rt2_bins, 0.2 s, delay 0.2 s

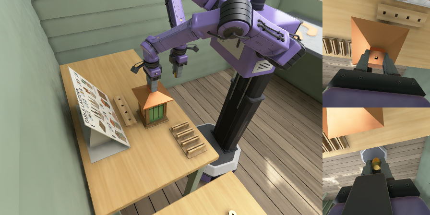R 364 -55 221, 0 0 -100, 14 -99 0, 28. L 522 12 219, 0 1 -100, 14 -99 -1, 40. Base. Camera 708 697 806, -23 -66 -72, -95 31 2

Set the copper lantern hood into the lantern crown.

0 128 128 128 128 128 128 254 128 128 126 128 128 128 255 128 128 128
